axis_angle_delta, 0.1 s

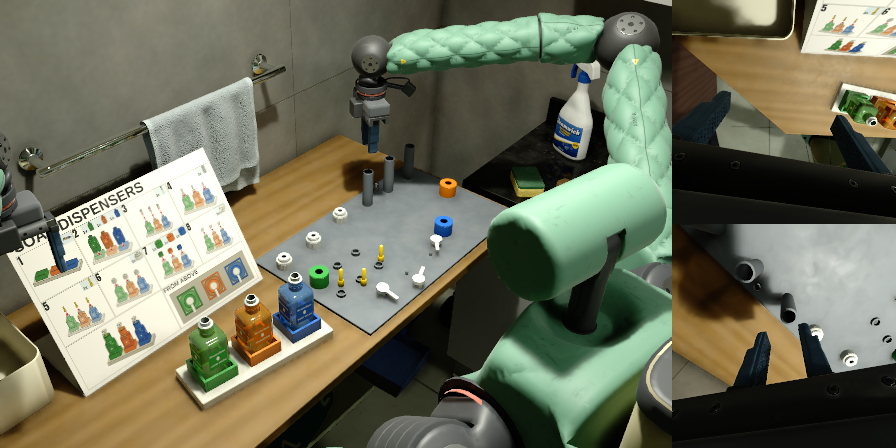R 788 -249 991, 0 1 -100, -94 33 1, 32. L 598 556 1137, 0 0 -100, 0 -100 0, 110. Camera -268 643 1776, 64 -48 -59, -61 -80 -1

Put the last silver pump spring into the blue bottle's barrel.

right position: 2.0 -3.6 -3.8; rotation: -0.10 -0.01 -1.00 7.5
left position: 0.0 0.1 0.0; rotation: 0.61 -0.47 0.64 0.1
